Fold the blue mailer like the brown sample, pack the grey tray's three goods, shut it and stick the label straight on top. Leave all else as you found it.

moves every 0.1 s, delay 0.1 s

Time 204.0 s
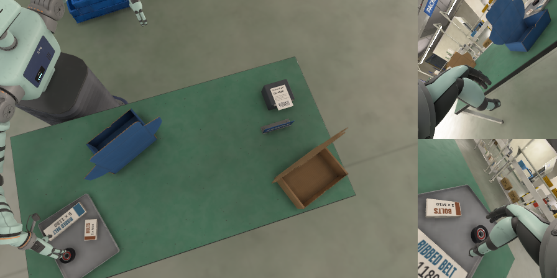C577 R346789206499600501569501428073t512496605i518582606m503582605e282769271 L426753448508598485453518586036t512486605i518436605m504437605e360731523

R501523470
R500514482
R500504494
hold
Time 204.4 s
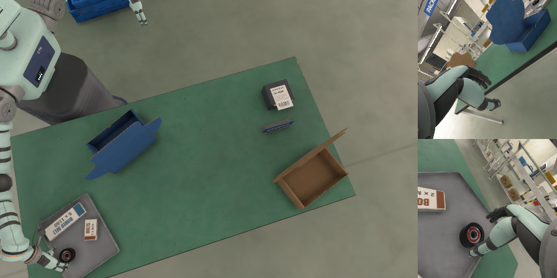C577 R346797196500600501569501427073t512496605i518582606m503582605e289768270 L426753447508598485453517586036t512486605i518436605m504437605e360731523

hold
hold
hold
R500498501
R500497501
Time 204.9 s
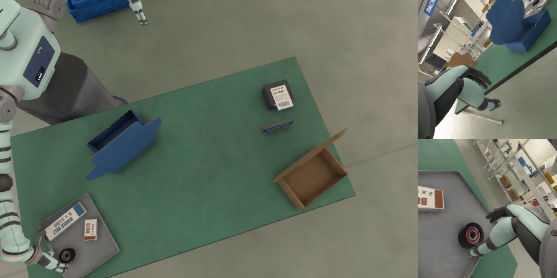C577 R346797196500600500569501427073t512496605i518582606m503582605e289768270 L426753448508598485453517586036t512486605i518436605m504437605e360731523

hold
hold
hold
R500509501
R500519501
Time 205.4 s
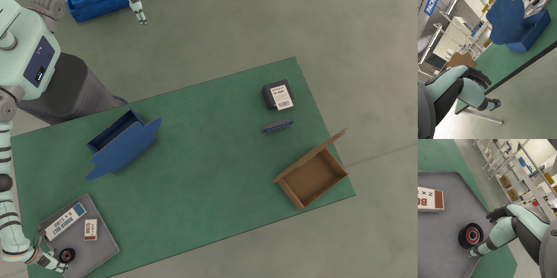C577 R347797196500600500569500427073t512496605i518582606m503582605e289769270 L426753448508598485453517586036t512486605i518436605m504437605e360731523

R499520501
R499516501
R499513502
R499510502
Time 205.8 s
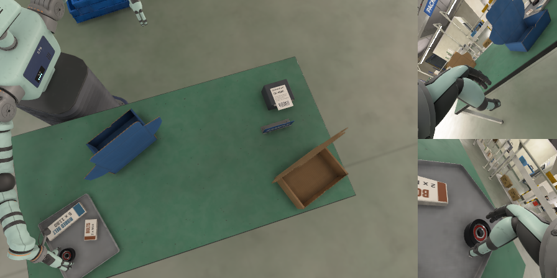C577 R347806196500600501569501427073t512496605i518582606m503582605e290772272 L426753448508598485453517586036t512486605i518436605m504437605e360731523

R499505501
hold
hold
hold
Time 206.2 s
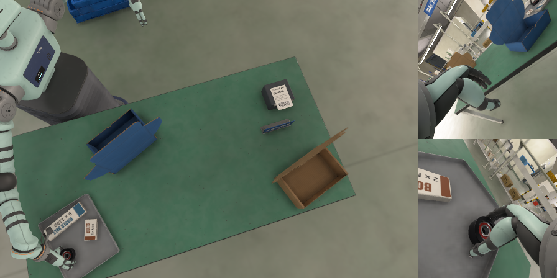C577 R347809196500600500569501427073t512496605i518582606m503582605e290773272 L426753448508598485453517586036t512486605i518436605m504437605e360731523

Rt500503500i500496500m500495500
hold
Rt500503500i500497500m500495500
Rt500503500i500497500m500495500
Rt500503500i500497500m500495500
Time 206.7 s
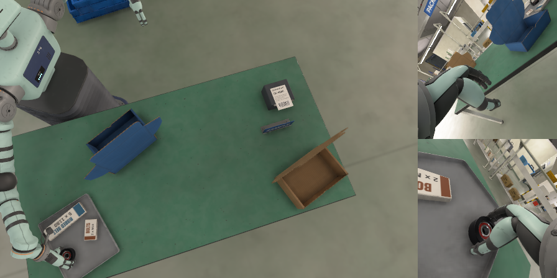C577 R347809196500600500569501427064t513500605i518578606m503576605e290773272 L426753448508598485453517586036t512486605i518436605m504437605e360731523

Rt500503500i500497500m500495500
Ri500497500m500495500
Rt500502500i500497500m500500499
Rt500502500i500497500m500501500
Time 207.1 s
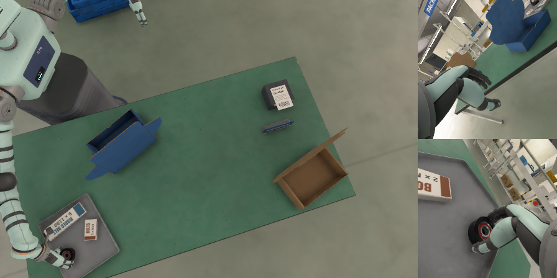C577 R347809196500600500569501427058t513503605i518574606m503572606e290773272 L426753448508598485453517586036t512486605i518436605m504437605e360731523

Rt500498500i500496500
hold
Rt500502500i500499500m500499500
Rt500510500i499496500m500496500
Rt501517499i499491499m500494499
Rt501517499i499490499m500494499
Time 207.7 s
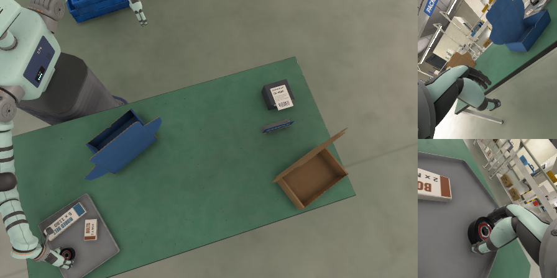C577 R347809196500600500569501427055t513504605i518571606m503572605e290773272 L426753448508598485453517586036t512486605i518436605m504437605e360731523

Rt501517499i500488499m500493499
Rt501518499i500487499m500493499
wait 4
R500497500
R500491500
R499481501
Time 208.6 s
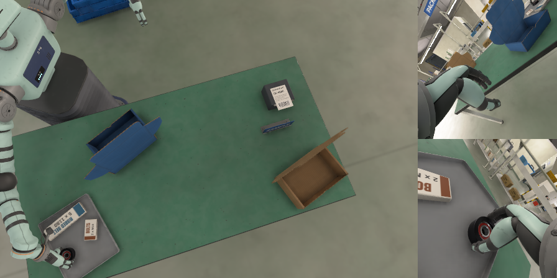C577 R347808196500600501569501427053t513505605i518570605m503570605e290773272 L426753448508598485453517586036t512486605i518436605m504437605e360731523

R499473501
R499470501
R499476502
R499487502
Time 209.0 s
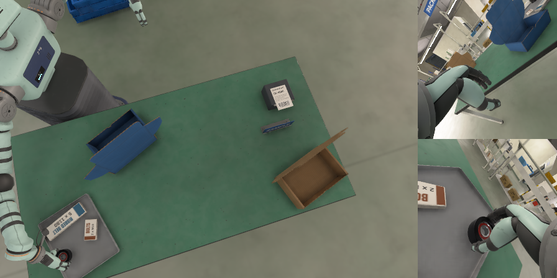C577 R347798196500600500569500427053t513505605i518570605m503570605e289769270 L425753448508598485453517586036t512486605i518436605m504437605e360731523

hold
Rt500518498
hold
hold
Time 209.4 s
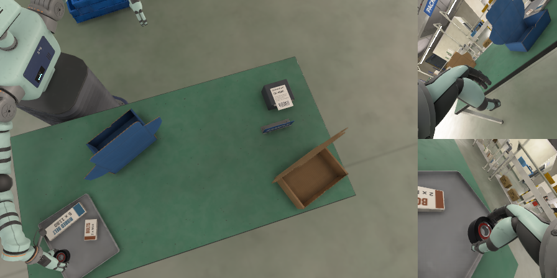C577 R347797196500600500569501427053t512505605i518570605m503570605e289768270 L426753447508598485453517586036t512486605i518436605m504437605e360731523

hold
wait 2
R498481518e489503503
R497466535
R496463543500498500500
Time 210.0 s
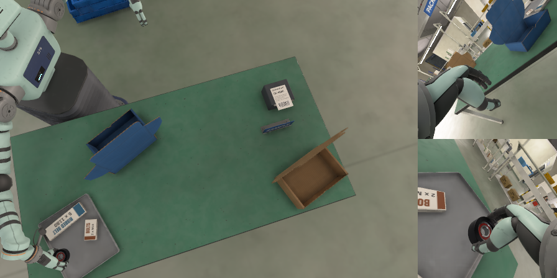C577 R346793201500600500569500427053t512505605i518570605m503570605e283769271 L426753447508598485453517586036t512486605i518436605m504437605e360731523

R496467546500495500500
R496477549501491500500 L499499502
R496486552501487500500
R496492554501484500500
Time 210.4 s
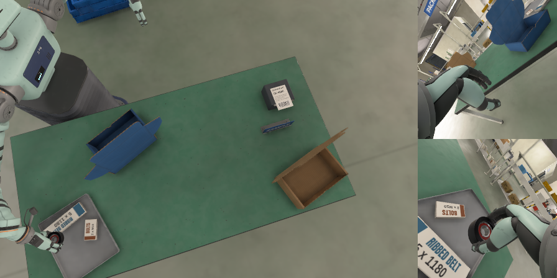C577 R345782221500600499575500434053t512505605i518570606m503570605e271769274 L425753448508598485453517586036t512486605i518436605m504437605e360731523

R496494555501483500500e481508512
R496495555501482500500
R496495554501482500500
R496496554502483500500
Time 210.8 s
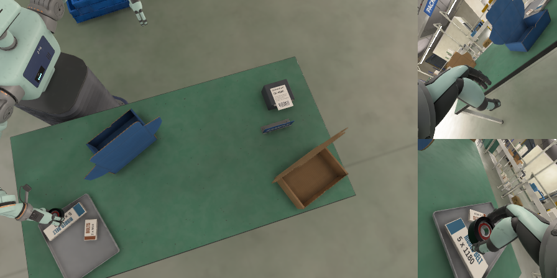C577 R344780244500600499590499455053t512505605i518570606m503570605e263772280 L426753448508598485453517586036t512486605i518436605m504437605e360731523

R496496555502483500500e487502508
R499496555501482500500e492502506
R504496554501483500500e496499501
R512496552501485500500e505495494
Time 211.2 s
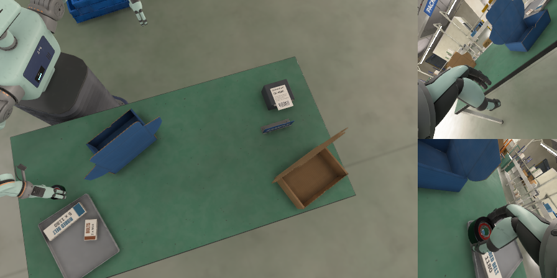C577 R343779267500600499598500480053t512505605i518570606m503570605e259772282 L426753448508598485453517586036t512486605i518436605m504437605e360731523

R520497549501486500500e515492487
R527497545501488500500e525490482
R533498542501490500500e534489478
R536499540501491500500e541486477
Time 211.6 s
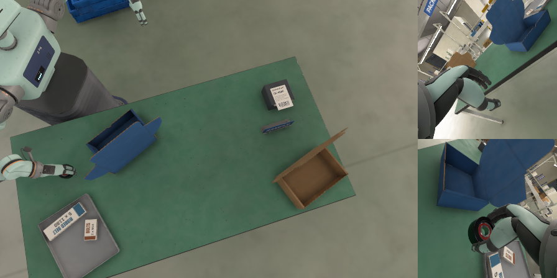C577 R354779288500600499600500499053t512505605i518570606m503570605e269768275 L426753448508598485453517586036t512486605i518436605m504437605e360731523

R537499539501491500500e546486479
R537498539501491499500e551488483
R536497539500491499500e555491488
R537497539500491499500e558496493
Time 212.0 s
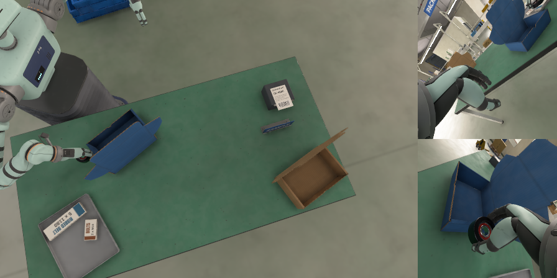C577 R370780304499600500599501512053t512505605i518570606m503570605e291762267 L426753448508598485453517586036t512486605i518436605m504437605e360731523

R537497539501491499500e560504502
R537498539501491499500e561510509
R537498539501491499500e560512515
R537498539501491499500e557512520
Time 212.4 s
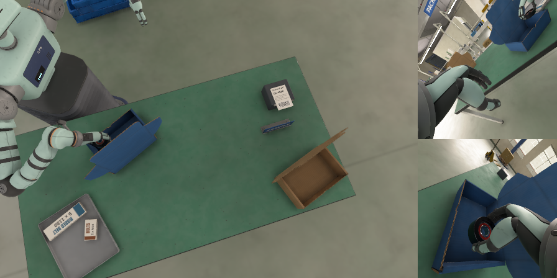C577 R386780321499600500597501525053t512505605i518570606m503570605e317765270 L426753448508598485453517586036t512486605i518436605m504437605e360731523

R536498538500492499500e552510524
R529503531500493499500
R520509522501495499500t502518499
R509514512
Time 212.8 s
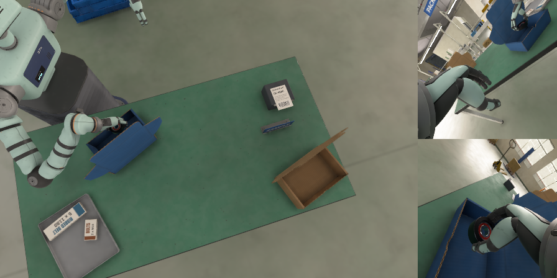C577 R401782335499600500593501536053t512505605i518570606m503570605e333769279 L426753448508598485453517586036t512486605i518436605m504437605e360731523

R502518504500499499500
R499524500
R499528499
R499530500e487524509
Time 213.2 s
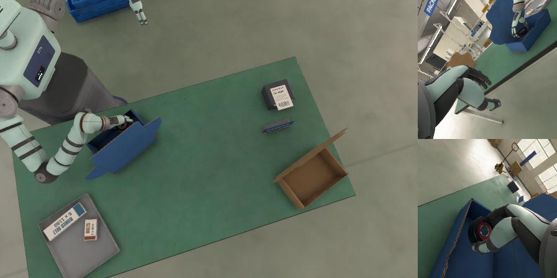C577 R402792337500600500593500537053t513505605i518570606m503570605e330777282 L426753448508598485453518586036t512486605i518436605m504437605e360731523

R498530500
R499524500
R499517500
R498512500
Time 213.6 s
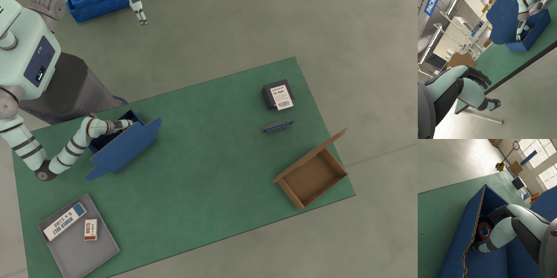C577 R403804337500600500593500537053t513505605i518570606m503570605e326783285 L426753448508598485453518586036t512486605i518436605m504437605e360731523

R498509500
R499504500
hold
hold
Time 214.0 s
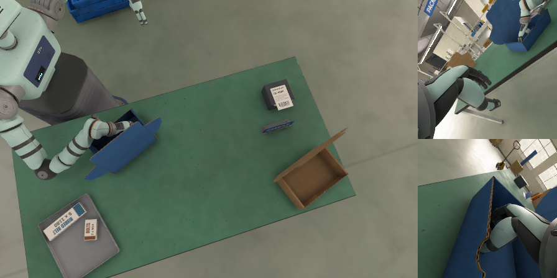C577 R402809337500600500593500537053t513505605i518570606m503570605e324786286 L426753448508598485453518586036t512486605i518436605m504437605e360731523

hold
hold
hold
R499497498
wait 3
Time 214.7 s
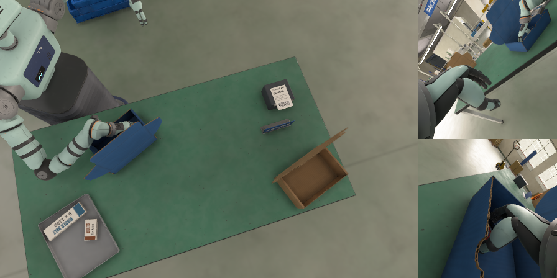C577 R402809337500600500593500537053t513505605i518570606m503570605e324786286 L426753448508598485453518586036t512486605i518436605m504437605e360731523

R498499500t500509500i499494500m501497500
Rt501500500i500499500m500499500
R498498499t500499500i500501500m500501500
R498495499t500499500i500502500m500502500
R498482499t500499500i500502500m500503500
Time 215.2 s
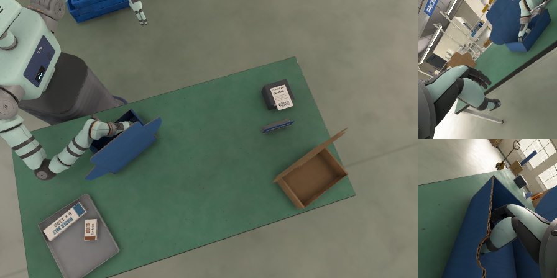C577 R402809337500600500593500537056t513503605i518571606m503571605e324786286 L426753448508598485453518586036t512486605i518436605m504437605e360731523

R498467499t500498500i500503500m500503500
R499459499t500493500i500508500m500509500
R499457500t500495500i500508500e518477492
R499456500e518476493
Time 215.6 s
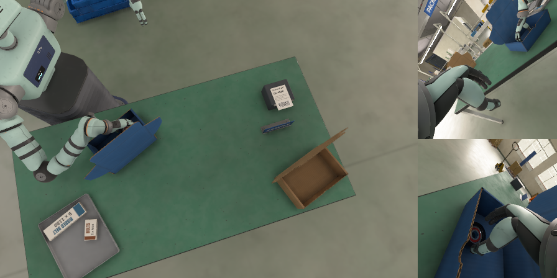C577 R402797337500600500593500537064t513500605i518576606m503576606e328779282 L426753448508598485453518586036t512486605i518436605m504437605e360731523

R499459500
R499474500
hold
hold
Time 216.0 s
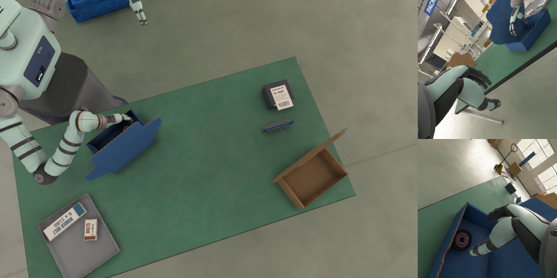C577 R402781337500600500593500537072t513497605i518581606m503581605e334769279 L426753448508598485453518586036t512486605i518436605m504437605e360731523

hold
hold
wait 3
B500501497
B501504487
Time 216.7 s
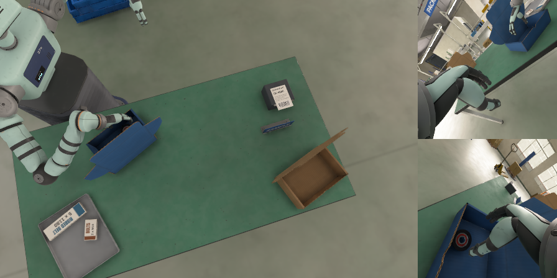C577 R402782337500600500593500537072t513497605i518581606m503581605e334769279 L426753448508598485453518586036t512486605i518436605m504437605e360731523

R499499500 B503507473
B504511460
B505514449
B507517439
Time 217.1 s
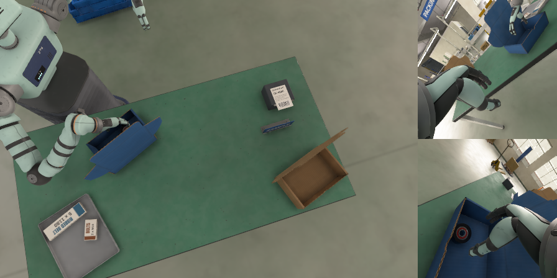C577 R398782331500600500595500530072t513497605i518581606m503581605e327769279 L430753440507598484459518590036t512486605i518436605m504437605e371731521

B508519432
B508520428
B507520427
B507519429
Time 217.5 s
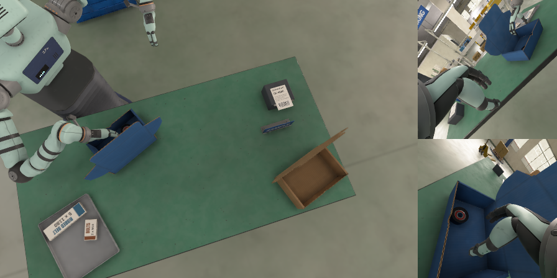C577 R388782319500600500599500510072t513497605i518581606m503581605e307769282 L441753420504598483478518596036t512486605i518436605m504437605e399731510

B507518433
B507516440
B505514451
B504511463
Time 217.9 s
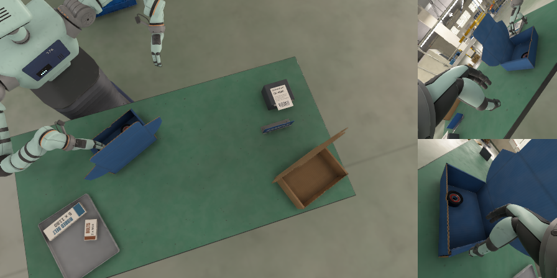C577 R373782308500600500599500488072t513497605i518581606m503581605e285769291 L448753394500598482500518598036t512486605i518436605m504437605e428731490

B503507475
B501502489
hold
hold
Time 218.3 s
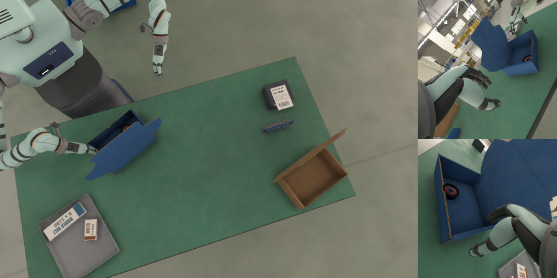C577 R369782305500600500598500482072t513497605i518581606m503581605e281769293 L449753387499598483506518598036t512486605i518436605m504437605e433731485

hold
hold
hold
hold
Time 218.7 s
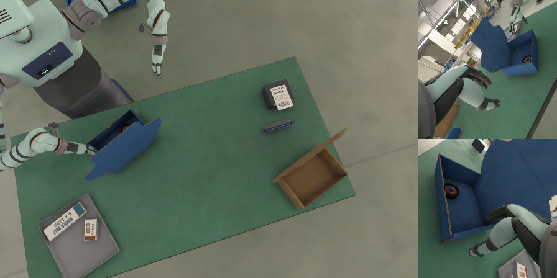C577 R369782305500600500598500482072t513497605i518581606m503581605e281769293 L448753387499598482506518598036t512486605i518436605m504437605e433731485

hold
R483497484500506500500t500501500i500499500m500499500
R468495467500511500500t500505501i500498500
R462495461500513500500t500501500i500499500e460493503
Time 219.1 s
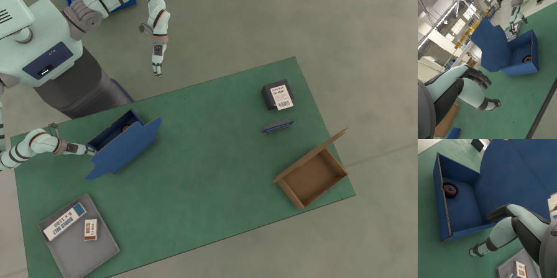C577 R366781303500600500598500478071t513497605i518581606m503581605e278768293 L449753387499598482506518598036t512486605i518436605m504437605e433731485

R462495461500514500500e462494505
R464496460500514500500i500501500e466492506
R467497458500514500500e471492506
R473498454499515500500e481495505
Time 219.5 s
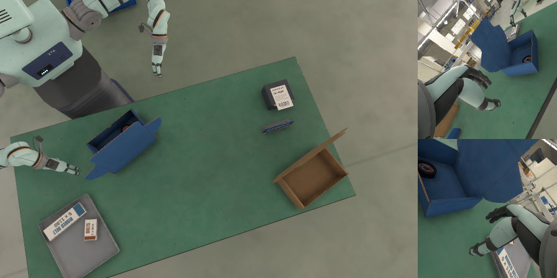C577 R349780283500600501590500457070t513498605i518580606m503581605e258764295 L448753387499598482506518598036t512486605i518436605m504437605e433731485

R479500452499515501500e492498502
R486502450499515501500
R491504448499516500500
R494506448499515500500
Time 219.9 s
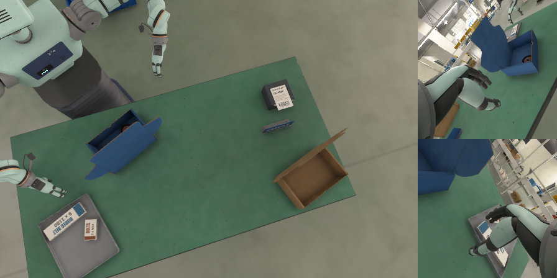C577 R341780261500600501578500437070t513498605i518581606m503581605e257763295 L448753387499598482506518598036t512486605i518436605m504437605e433731485

R496508450499514500500
R497514455499511500500
R498522461499508500500
R499529468
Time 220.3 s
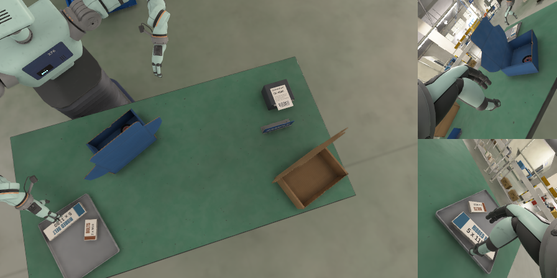C577 R339785242500600501566500425070t513498605i518581606m503581605e262764294 L448753387499598482506518598036t512486605i518436605m504437605e433731485

R499531475
R499520487
R500507497
hold
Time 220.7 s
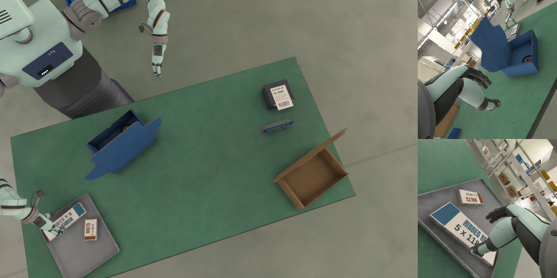C577 R338797231500600501564500423070t513498605i518581606m503581605e267769294 L448753387499598483506517598036t512486605i518436605m504437605e433732485

hold
hold
hold
R500498501
hold
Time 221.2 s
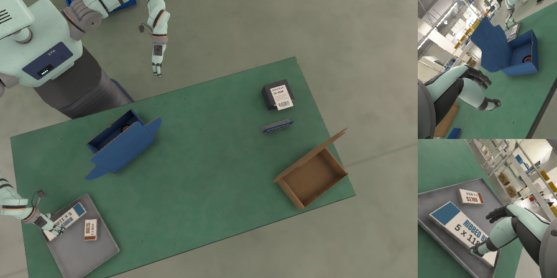C577 R338797231500600500564500423070t513498605i518581606m503581605e267769294 L448753387499598483506518598036t512486605i518436605m504437605e433731485

R500498501
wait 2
R502510501t500499500i500501500m500501500
R505520501500499500500
R504521501
